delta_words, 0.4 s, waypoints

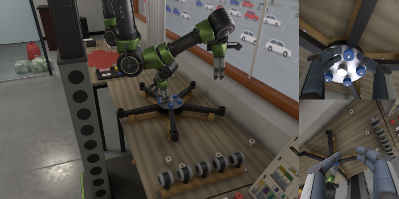R 275 379 859, 11 99 4, -20 6 -98, 36, tips 0 -27 146, 12 26 147, -12 26 147. L 44 643 1093, 0 100 0, -55 0 84, 36, tips 0 27 145, 12 -26 147, -12 -26 146. Base. Camera 740, -2 50 86, 100 3 0

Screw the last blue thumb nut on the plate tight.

R right 0 close 1t500500500i500500499m500500500 L away 1 tipaway 0 close 14t500495500i500505500m500507500 B500500500
